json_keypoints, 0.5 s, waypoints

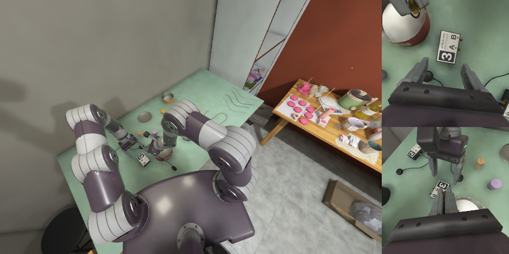R 388 152 132, 29 66 -69, 92 -40 0, 8. L 424 237 58, -33 -21 -92, -53 85 -1, 80. Base. Camera 12 -17 842, 54 -15 -83, -26 -97 0
{"right": {"points": [353.6, 72.8, 215.7, 375.3, 157.6, 132.5, 400.5, 146.6, 132.3]}, "left": {"points": [463.6, 262.4, 167.7, 397.3, 279.3, 57.2, 450.0, 194.1, 57.9]}, "base": [0.0, 0.0, 0.000]}

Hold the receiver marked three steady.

{"right": {"points": [353.8, 72.8, 215.7, 378.9, 156.1, 132.4, 397.2, 148.1, 132.3]}, "left": {"points": [453.8, 257.0, 134.7, 389.6, 270.5, 24.1, 438.2, 192.0, 24.9]}}
